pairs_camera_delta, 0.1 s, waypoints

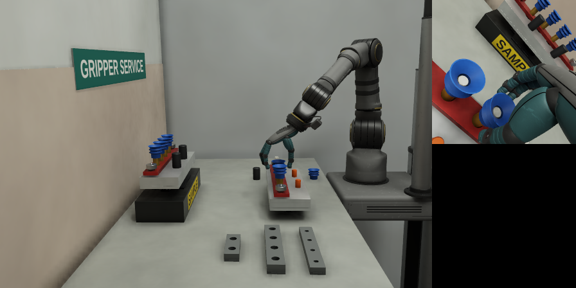R 177 59 1180, 3 98 19, -100 2 10, 48, tips 12 9 105, 20 69 105, 5 70 106. Base. Camera 413, -3 -98 -20

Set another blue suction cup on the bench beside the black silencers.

position x=-1 y=-22 z=-2 grip=+9 thumb thumb_x=+1 thumb_y=-5 thumb_z=+0 index index_x=+0 index_y=+5 index_z=+0 middle middle_x=+1 middle_y=+5 middle_z=+0 | base forward=+0 left=+0 turn_left=+0.0
